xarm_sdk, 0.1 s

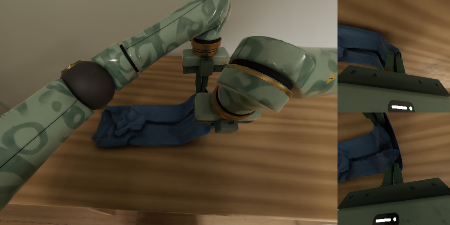R 444 -93 906, 37 1 -93, 3 -100 1, 5. L 565 -78 907, -7 -7 -100, 3 -100 7, 4. Base. Head 3 50. Camera 222 4 1200, 64 3 -77, 5 -100 0
right.set_servo_cartesian([443.8, -92.9, 906.1, 179.7, -21.7, 1.9])
right.set_gripper_position(38)
left.set_servo_cartesian([564.7, -78.3, 906.6, 175.9, 3.9, 1.5])
left.set_gripper_position(30)
base.move(0.0, 0.0, 0.0)
head.move(2.9, 50.0)

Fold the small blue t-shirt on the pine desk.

right.set_servo_cartesian([444.2, -69.0, 931.5, 179.7, -21.8, 1.9])
right.set_gripper_position(23)
left.set_servo_cartesian([563.3, -54.2, 931.9, 174.4, 4.4, 1.4])
left.set_gripper_position(10)
head.move(2.8, 49.8)
